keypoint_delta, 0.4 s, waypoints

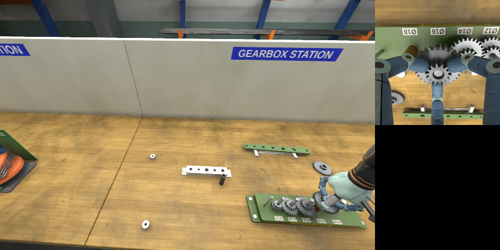R 489 543 205, 0 100 0, -83 0 56, 30, tips 0 -22 132, 20 12 132, -20 12 132. Base. Camera 646, 0 66 75, 100 0 0

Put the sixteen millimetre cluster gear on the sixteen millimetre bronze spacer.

R500524500489500508511500492t500507496i488494493m511494493 B500500500
